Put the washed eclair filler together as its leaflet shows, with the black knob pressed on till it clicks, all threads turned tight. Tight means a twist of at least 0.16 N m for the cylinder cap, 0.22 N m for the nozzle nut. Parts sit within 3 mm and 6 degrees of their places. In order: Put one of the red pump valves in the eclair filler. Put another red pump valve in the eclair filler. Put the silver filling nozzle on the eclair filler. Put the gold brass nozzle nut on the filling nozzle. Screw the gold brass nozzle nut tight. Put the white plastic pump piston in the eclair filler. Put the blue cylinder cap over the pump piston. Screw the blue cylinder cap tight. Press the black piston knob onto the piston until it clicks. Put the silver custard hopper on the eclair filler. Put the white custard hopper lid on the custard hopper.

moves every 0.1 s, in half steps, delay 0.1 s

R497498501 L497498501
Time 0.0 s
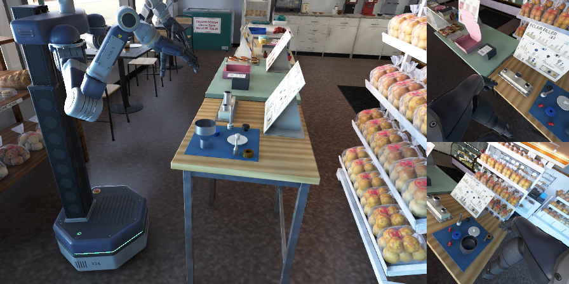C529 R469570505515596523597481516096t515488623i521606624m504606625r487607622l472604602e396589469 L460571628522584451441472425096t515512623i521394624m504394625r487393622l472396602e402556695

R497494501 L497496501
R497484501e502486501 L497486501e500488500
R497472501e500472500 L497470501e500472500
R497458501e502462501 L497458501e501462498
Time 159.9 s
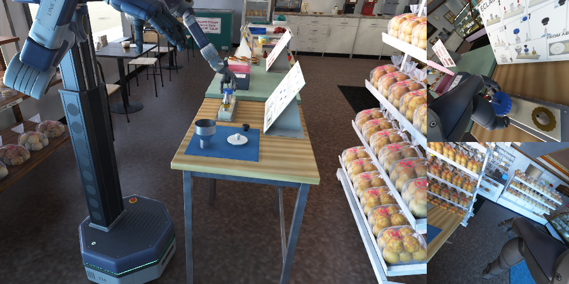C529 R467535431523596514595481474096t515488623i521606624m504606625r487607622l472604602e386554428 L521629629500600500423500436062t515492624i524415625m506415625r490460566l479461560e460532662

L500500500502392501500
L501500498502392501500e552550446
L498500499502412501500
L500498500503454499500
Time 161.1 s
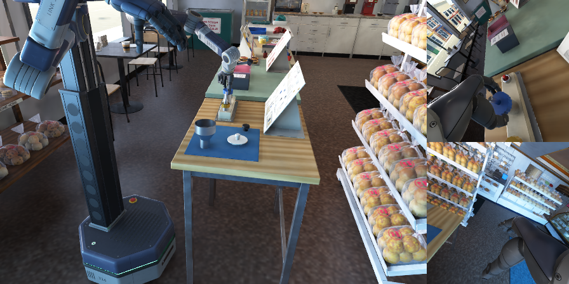C529 R467535430523596514595481474096t515488623i521606624m504606625r487607622l472604602e385554429 L521629629500600500512500401052t515487624i524421625m506419625r490460566l479461560e472547650

L497498501500528500500t500501500i499500500m500505500
L499498502500558500500t500497500i499501500m500501500e481474524
L500498500501588498500t500489499i499505500m500504499r500500498l500500498e467458537
L498500499499604497500t501480497i500509499m500507498r500500497e455450544
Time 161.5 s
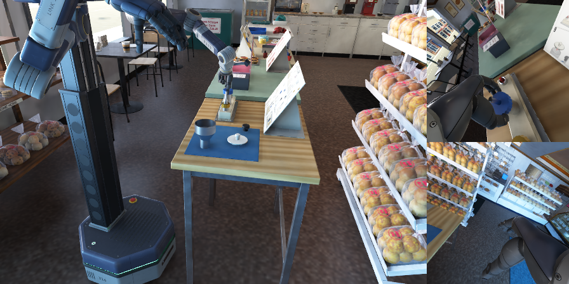C529 R467535431523596514595481474096t515488623i521606624m504606625r487607622l472604602e385554429 L521629629499600500487500401050t515487624i523421625m506423626r490460566l479461560e470544654

L497500501498606499500t501479497i500510499m500509498l501500497
L497498501499606502500t501479496i499511498m500510497r500500497l501500497
L497500501500606500500i499512498m500511497r500500497
L498500499498606499500r500500497l500500498
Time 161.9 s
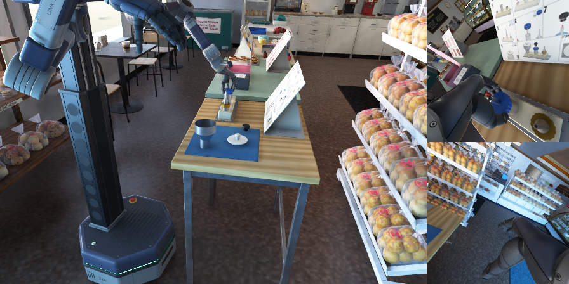C529 R467535431523596514595481474096t515488623i521606624m504606625r487607622l472604602e386554428 L521629629499600500420500440047t516484624i524422625m506423625r490460563l479461557e458534663

L498498499498604499500r500500497l500500498
L498500499498600499500e510428485
L498500499498598499500t500480496r500499497l500499498
L501498498498600499500e541462469
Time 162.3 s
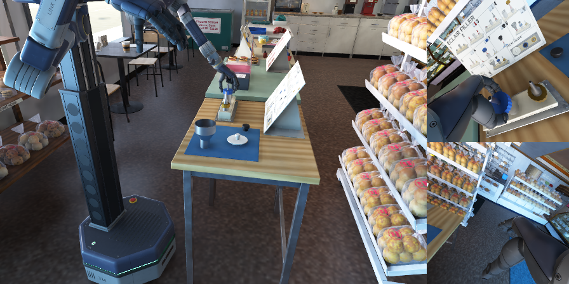C529 R467535431523596514595481474096t515488623i521606624m504606625r487607622l472604602e386554428 L521629629500600501401500514046t516484624i524423625m506423625r491460559l479461554e453521665

L499498497498602499500e529502483
L498498499499604502500t501478497i498510499m500509498r499499499l500499498e517534498
L497498501499606502500e513566505
L497498501500606500500e517586502
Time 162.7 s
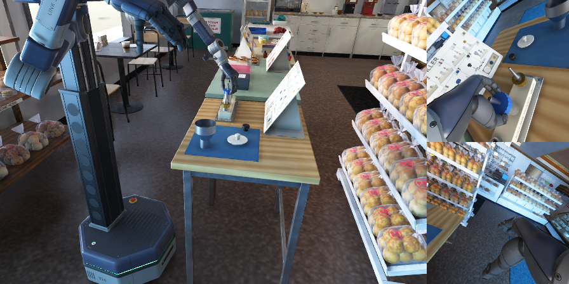C529 R467535431523596514595481474096t515488623i521606624m504606625r487607622l472604602e386554429 L521629629500600500439500579047t515485624i524424625m506424625r490459557l479460552e459520661

Re500500500 L497498501500606500500t501479496i499511498r500499499l500499499e530590486
L497500501499606502500
L497500501501606503500e569556441
L497500501502606501500
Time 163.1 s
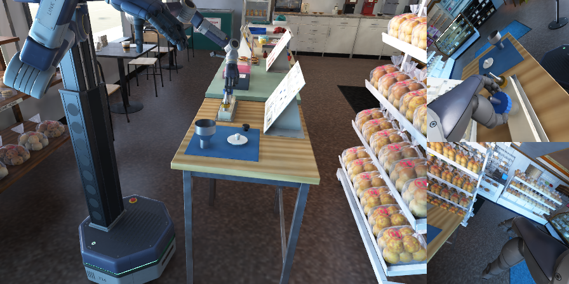C529 R467535431523596514595481474096t515488623i521606624m504606625r487607622l472604602e385554429 L521629629500600500514500599046t515484625i524423626m506423626r490458556l478458551e465536658

L497500501500602500500
L497500501500570500500
hold
L497498501500504500500
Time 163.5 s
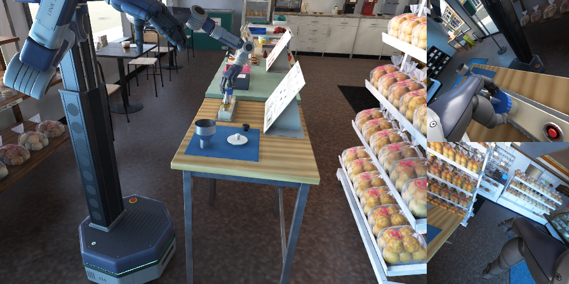C529 R467536430523596514595481474096t515488623i521606624m504606625r487607622l472604602e385554429 L521630629500600500574500567046t515484624i524423625m506423626r490458556l478458551e478542645

hold
Lt502482497i499510499m500509498r500499500
Lt501493499i499504499m500504499
L497500501500498500500t500501500i500499500m500499500r500501500
L497500501500492500500t500502500i500498500m500498500r500501500
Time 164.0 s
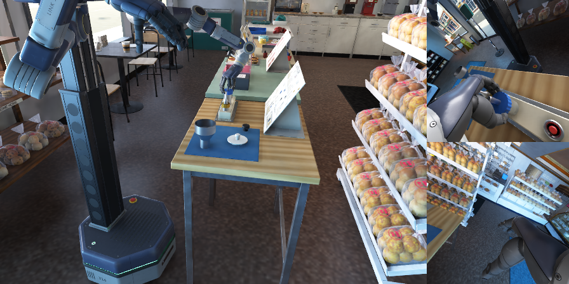C529 R467535431523596514595481474096t515488623i521606624m504606625r487607622l472604602e385554429 L521630629500600500575500566047t514485624i524423626m506423626r490457556l478458551e478542645

L497498501500482500500t500503500i500497500m500497500
L497498501500452500500t500504500i500496500m500496500
L497500501500416500500t501506500i500494500m500494500r500500503l500501503
L497498501501398498500t501504500r500501503
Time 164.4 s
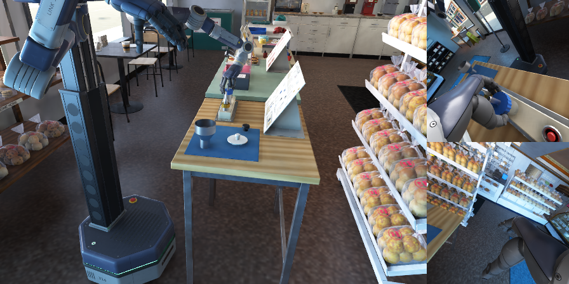C529 R467535430523596514595481474096t515488623i521606624m504606625r487607622l472604602e385554429 L521630629500600500567500574053t514488624i524420625m506420626r490458556l478458551e475542649

L497496501501394498500r500501507l501502506
L498496499498392499500l500501503
L499498497498392499500
L499498497499392497500r500500502l500500502
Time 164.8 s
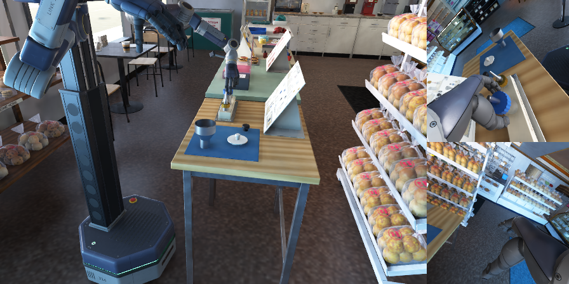C529 R467535431523596514595481474096t515488623i521606624m504606625r487607622l472604602e385554429 L521630629499600501489499599062t515492624i524415625m506415626r490460562l478460556e458537663

L498498499501392498500r500500502
L496498498500392500500
L497498496498394499500r500500502l500500502
L499496497499416497500e558426453
